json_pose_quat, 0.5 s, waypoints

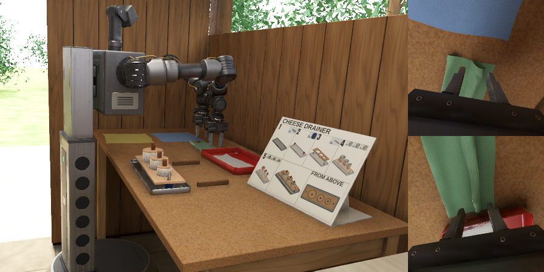R 547 -129 48, 0 0 -100, 99 -13 0, 44. L 589 87 48, 0 0 -100, 99 -13 0, 44. Base. Camera -469 -1709 458, 50 84 -19, 86 -50 6
{"right": {"position": [0.547, -0.129, 0.048], "rotation": [0.001, -0.750, -0.661, -0.001], "gripper": 0.044}, "left": {"position": [0.589, 0.087, 0.048], "rotation": [0.002, -0.751, -0.660, 0.001], "gripper": 0.044}, "base": [0.000, 0.000, 0.000]}

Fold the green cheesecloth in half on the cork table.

{"right": {"position": [0.505, -0.124, 0.112], "rotation": [0.000, -0.750, -0.661, 0.001], "gripper": 0.047}, "left": {"position": [0.548, 0.093, 0.112], "gripper": 0.047}}
